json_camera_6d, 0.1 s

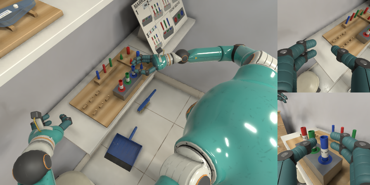R -14 -119 919, -96 24 -14, -28 -78 56, 26, tips 0 -23 146, 12 21 147, -12 21 147. L -276 87 638, -20 -32 93, 97 -20 14, 29, tips 0 24 145, 12 -23 146, -12 -22 146. Base. Camera 790, -2 -57 -82
{"right": {"position": [-0.014, -0.119, 0.919], "rotation": [-0.028, -0.572, -0.820, -0.278, -0.784, 0.556], "gripper": 0.026, "thumb": [0.000, -0.023, 0.146], "index": [0.012, 0.021, 0.147], "middle": [-0.012, 0.021, 0.147]}, "left": {"position": [-0.276, 0.087, 0.638], "rotation": [-0.142, -0.927, -0.347, 0.970, -0.201, 0.140], "gripper": 0.029, "thumb": [0.000, 0.024, 0.145], "index": [0.012, -0.023, 0.146], "middle": [-0.012, -0.022, 0.146]}, "base": [0.000, 0.000, 0.000]}

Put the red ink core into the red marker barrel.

{"right": {"position": [-0.010, -0.132, 0.904], "rotation": [-0.028, -0.571, -0.820, -0.278, -0.784, 0.555], "gripper": 0.027, "thumb": [0.000, -0.022, 0.146], "index": [0.012, 0.020, 0.147], "middle": [-0.012, 0.020, 0.147]}, "left": {"position": [-0.276, 0.087, 0.637], "rotation": [-0.141, -0.927, -0.348, 0.970, -0.200, 0.140], "gripper": 0.029, "thumb": [0.000, 0.024, 0.145], "index": [0.012, -0.023, 0.146], "middle": [-0.012, -0.022, 0.146]}, "base": [0.000, 0.000, 0.000]}
